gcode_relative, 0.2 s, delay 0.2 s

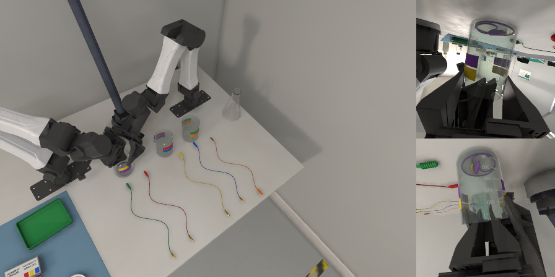R 169 -102 85, -2 76 -65, -100 -3 -1, 15. L 168 -109 75, 37 -87 -34, 92 39 1, 70. Camera 678 -240 905, -38 43 -82, 66 75 8

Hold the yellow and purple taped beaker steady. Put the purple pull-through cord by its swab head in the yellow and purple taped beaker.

T1 G91 G1 X-1.5 Y-2.1 Z4.2 A-0.4 B0.3 C0.3 S14.8
T2 G91 G1 X0.3 Y-0.5 Z0.3 A0.1 B0.0 C0.0 S75.0
